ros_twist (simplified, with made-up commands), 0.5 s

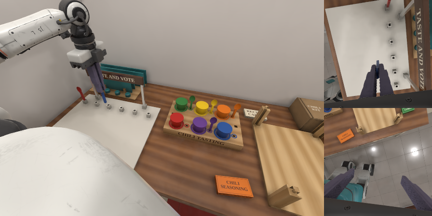R 299 -250 386, 0 0 -100, 0 -100 0, 128. L 315 565 199, 0 2 -100, 90 44 1, 8. Base. Head 43 42. Camera 131 56 527, 54 50 -67, 68 -74 0

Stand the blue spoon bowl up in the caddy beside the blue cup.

right_twist: {linear: {x: 0.000, y: 0.000, z: 0.000}, angular: {x: 0.00, y: 0.00, z: 0.00}}
right_gripper: {position: 0.128}
left_twist: {linear: {x: 0.062, y: -0.236, z: 0.000}, angular: {x: 0.00, y: 0.00, z: 0.00}}
left_gripper: {position: 0.005}
cmd_vel: {linear: {x: 0.000, y: 0.000}, angular: {z: 0.000}}
head: {pan: 0.00, tilt: 0.00}
